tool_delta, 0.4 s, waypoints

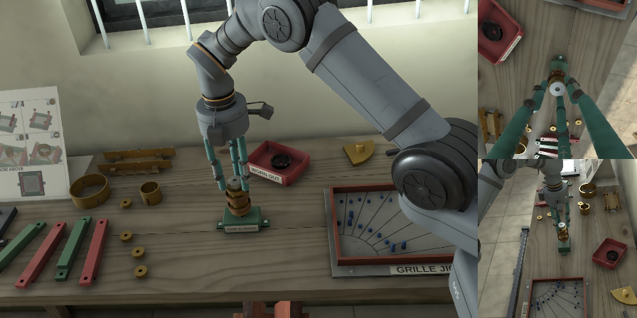R -99 666 801, 0 100 0, 76 0 -65, 43. Camera 1626, -8 60 79, 99 13 0

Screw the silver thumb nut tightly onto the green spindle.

R500500500501500397500
